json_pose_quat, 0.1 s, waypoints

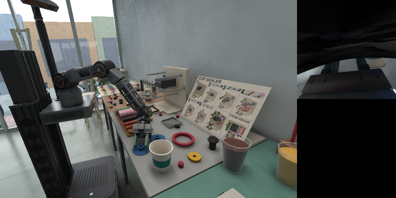R 435 -448 29, -33 -81 -48, 93 -37 -1, 44. Base. Camera 351 -1018 452, 22 92 -32, 96 -26 -7
{"arm": {"position": [0.435, -0.448, 0.029], "rotation": [0.282, 0.709, 0.486, -0.425], "gripper": 0.044}, "base": [0.000, 0.000, 0.000]}

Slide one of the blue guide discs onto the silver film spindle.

{"arm": {"position": [0.434, -0.449, 0.027], "rotation": [0.283, 0.709, 0.486, -0.425], "gripper": 0.045}}
